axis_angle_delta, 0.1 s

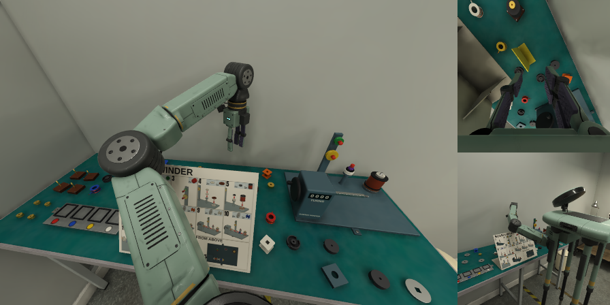R 752 60 229, 1 2 -100, 84 -55 -1, 42. Base. Camera 243 13 554, 80 11 -58, 14 -99 0

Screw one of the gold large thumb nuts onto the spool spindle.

position: 0.0 0.0 0.0
base: 0.7 3.6 0.0
